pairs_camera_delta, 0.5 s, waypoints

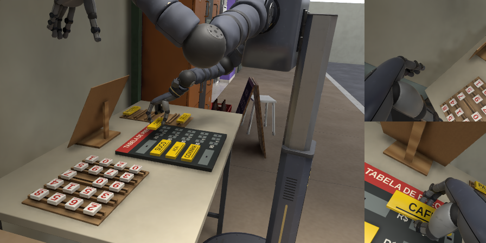R -106 1 1288, -12 99 11, -96 -14 26, 34, tips 15 23 124, 24 71 125, 6 71 125, -10 41 57, -22 41 52. L -267 -224 786, -6 95 32, 89 19 -41, 96, tips 15 12 123, 21 -106 124, 4 -106 125, -13 -107 122, -28 -104 102. Base. Camera 1344, 6 -95 -32

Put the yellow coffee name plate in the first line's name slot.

R: position x=-27 y=+46 z=-108 rotation rx=+0.0 ry=+0.0 rz=+0.1 grip=-15 thumb thumb_x=+1 thumb_y=+10 thumb_z=-2 index index_x=-1 index_y=-6 index_z=-1 middle middle_x=+0 middle_y=-6 middle_z=-2 ring ring_x=-1 ring_y=+3 ring_z=-2 little little_x=+0 little_y=+0 little_z=+0 | L: position x=+0 y=+0 z=+0 | base forward=+0 left=+0 turn_left=+0.0
